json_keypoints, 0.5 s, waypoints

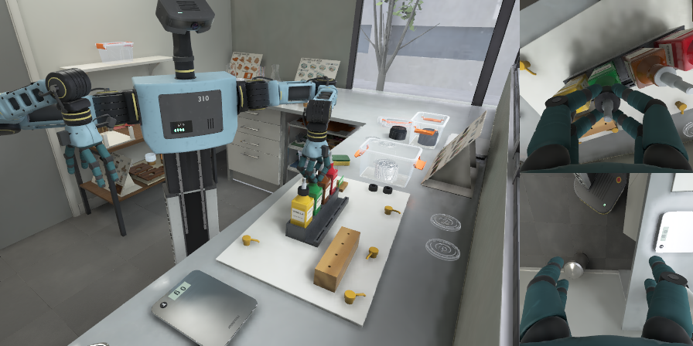R 280 -300 303, 0 0 -100, 83 56 0, 112, tips 19 -66 131, 19 66 131, -19 66 131, -19 -66 131. L 329 334 186, 1 0 -100, -19 98 0, 11, tips 20 14 129, 19 -13 129, -19 -9 128, -19 11 128. Base. Camera 1114 -191 667, -82 35 -45, 39 92 0
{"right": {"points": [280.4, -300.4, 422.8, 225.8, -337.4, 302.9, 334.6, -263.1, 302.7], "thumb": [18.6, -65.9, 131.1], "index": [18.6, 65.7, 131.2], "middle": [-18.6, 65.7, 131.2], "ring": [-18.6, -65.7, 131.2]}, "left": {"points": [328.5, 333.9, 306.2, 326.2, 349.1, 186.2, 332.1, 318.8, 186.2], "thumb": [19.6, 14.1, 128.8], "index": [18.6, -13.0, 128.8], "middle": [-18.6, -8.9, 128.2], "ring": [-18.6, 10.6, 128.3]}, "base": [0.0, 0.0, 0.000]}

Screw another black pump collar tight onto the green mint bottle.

{"right": {"points": [280.4, -300.1, 422.9, 225.7, -337.2, 302.9, 334.5, -262.9, 302.8]}, "left": {"points": [327.2, 333.2, 304.3, 335.9, 339.2, 184.4, 319.4, 327.9, 184.3], "thumb": [16.9, -8.1, 117.5], "index": [21.6, 24.0, 99.7], "middle": [-15.6, 21.7, 107.2], "ring": [-15.6, -23.4, 103.3]}, "base": [0.1, -0.1, 0.000]}
